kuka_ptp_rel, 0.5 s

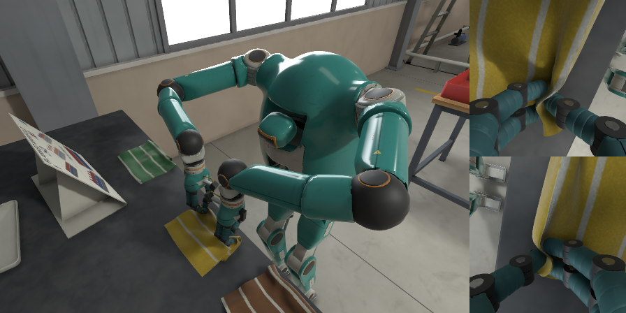R joints 82 41 -74 104 81 -80 62, 415 -40 878, 0 9 -100, 95 30 3, 0, tips 0 -10 145, 12 4 146, -12 4 146. L joints 89 53 -86 113 -96 70 -83, 409 103 879, 4 -8 -100, -95 -30 -1, 0, tips 0 5 145, 12 -8 147, -12 -9 145. Torso joints 479. Base. Camera 667 527 1513, -45 -67 -59, -81 58 -4

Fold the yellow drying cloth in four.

R: PTP_REL {A1 0.22, A2 0.12, A3 0.17, A4 0.16, A5 0.23, A6 -0.21, A7 0.08}
R: SET_thumb({thumb_x 0.0, thumb_y -32.0, thumb_z 15.0})
R: SET_index({index_x 0.0, index_y 32.3, index_z 12.0})
R: SET_middle({middle_x 0.0, middle_y 33.0, middle_z 12.2})
L: PTP_REL {A1 0.23, A2 0.14, A3 0.21, A4 0.12, A5 0.28, A6 0.23, A7 -0.02}
L: SET_thumb({thumb_x 0.0, thumb_y 34.6, thumb_z 16.6})
L: SET_index({index_x 0.0, index_y -30.6, index_z 11.5})
L: SET_middle({middle_x 0.0, middle_y -27.0, middle_z 9.7})
